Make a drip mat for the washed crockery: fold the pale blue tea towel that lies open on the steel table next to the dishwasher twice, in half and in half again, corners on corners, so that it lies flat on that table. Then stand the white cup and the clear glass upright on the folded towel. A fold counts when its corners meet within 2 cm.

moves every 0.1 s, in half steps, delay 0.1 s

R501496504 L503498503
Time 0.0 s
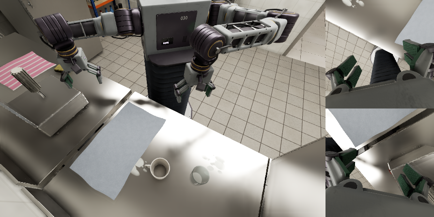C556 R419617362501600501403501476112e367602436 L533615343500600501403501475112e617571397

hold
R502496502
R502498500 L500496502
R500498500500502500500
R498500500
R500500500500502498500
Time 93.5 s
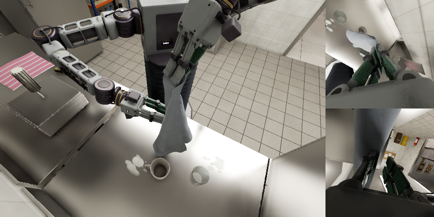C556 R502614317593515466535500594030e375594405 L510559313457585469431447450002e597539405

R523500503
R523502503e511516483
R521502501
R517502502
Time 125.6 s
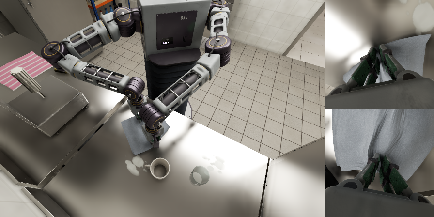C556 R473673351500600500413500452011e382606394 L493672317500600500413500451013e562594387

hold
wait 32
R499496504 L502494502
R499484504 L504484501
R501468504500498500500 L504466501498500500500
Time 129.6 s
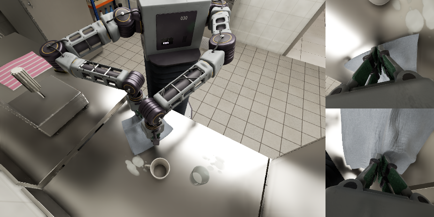C556 R472664351498600499413497451004e382604394 L493663316498600498413497451003e566589387

R500470500 L498470502e510484500
L500490502
hold
hold
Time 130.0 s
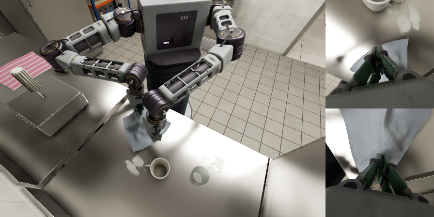C556 R472657351492600496413491451004e384603392 L493656316492600495413491451000e571584386

hold
hold
hold
L501500506500498498528
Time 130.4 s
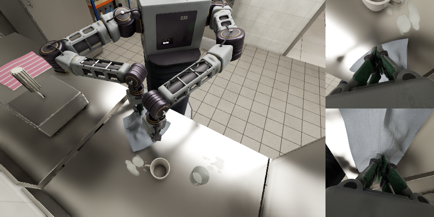C556 R471657351492600496413491451004e384603392 L492656316492600495413491451000e571584386

L500504510502494498540
L499510515503490495540
L500514516505486493540
L500516518505488493524
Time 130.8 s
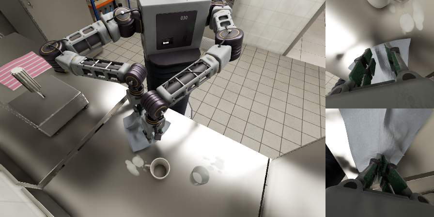C556 R471657351492600496413491451004e384603392 L492658318495600497416494446045e570585386

L502516516503490495511
L501518514502492498500
L501518514502494498504
L501518514502496498500
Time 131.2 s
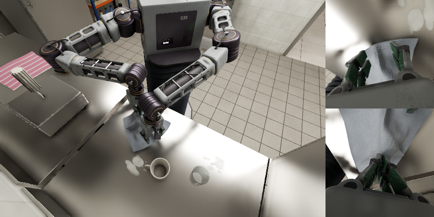C556 R471657351492600496413491451004e384603392 L492663320499600499420498440066e568586387

L501518512502496498500
L500514510
L502508508500498500500
L501502506
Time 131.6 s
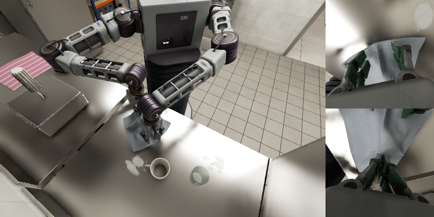C556 R471657351492600496413491451004e384603392 L492667322500600500421500438068e567588387

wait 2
L503496503
hold
L502498502
L500502502
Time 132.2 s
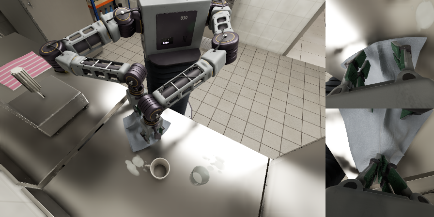C556 R471657351492600496413491451004e384603392 L492667323500600500422500438068e568589386

L499506504
L499508504
L499508504
L499508504
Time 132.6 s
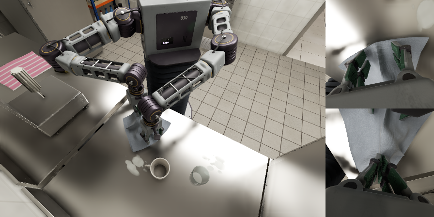C556 R471657351492600496413491451004e384603392 L491669322500600500422500438068e567590387

L501508504
L502508502
L502506502
L501506504
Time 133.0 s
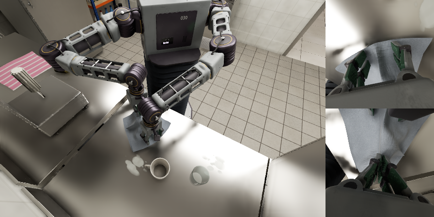C556 R471657351492600496413491451004e384603392 L491672323500600500422500438068e566591387

L501508504e488504501
L501508504
L501496504
L502496502
